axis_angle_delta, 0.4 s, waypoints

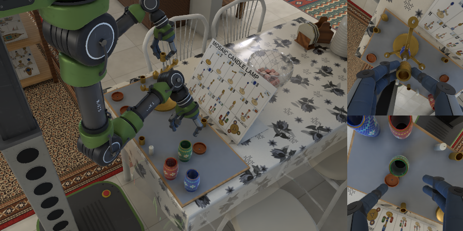R 434 -161 917, 0 0 -100, -56 83 1, 67, tips 0 -42 146, 12 42 147, -12 42 147. L 520 148 1049, -1 2 -100, 50 -86 -2, 18, tips 0 18 145, 12 -18 147, -12 -17 147. Base. Camera -96 -844 1892, 39 57 -72, 84 -54 3

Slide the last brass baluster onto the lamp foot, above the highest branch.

right position: 0.0 0.0 0.0; gripper: 6.7; thumb: 0.0 0.0 0.0; index: 0.0 0.0 0.0; middle: 0.0 0.1 0.0
left position: 0.5 0.2 -1.3; rotation: 0.96 0.29 0.03 0.5; gripper: 0.4; thumb: 0.0 -1.1 -0.4; index: 0.0 1.0 -0.4; middle: 0.0 1.0 -0.4
base: 0.0 0.0 0.0
